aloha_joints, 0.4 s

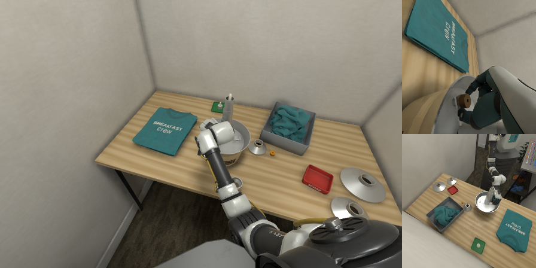R joints 18 4 92 -4 -58 -26, 578 -301 147, 26 -39 -88, 94 32 14, 17, tips 16 24 124, 16 68 125, 7 44 64, -10 41 57, -22 41 52. Torso joints 446. Base. Head -23 46. Camera 66 -36 750, 64 -27 -72, -39 -92 0
[0.307, 0.075, 1.601, -0.064, -1.018, -0.446, 0.17, 0.016, 0.024, 0.124, 0.016, 0.068, 0.125, 0.007, 0.044, 0.064, -0.010, 0.041, 0.057, -0.022, 0.041, 0.052, 0.446, 0.000, 0.000, 0.000, -0.399, 0.799]

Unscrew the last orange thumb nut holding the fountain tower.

[0.487, -0.087, 1.248, -0.757, -1.199, 0.471, 0.20, 0.015, 0.023, 0.124, 0.015, 0.071, 0.125, 0.007, 0.043, 0.071, -0.010, 0.040, 0.064, -0.021, 0.039, 0.057, 0.446, 0.000, 0.000, 0.000, -0.397, 0.799]
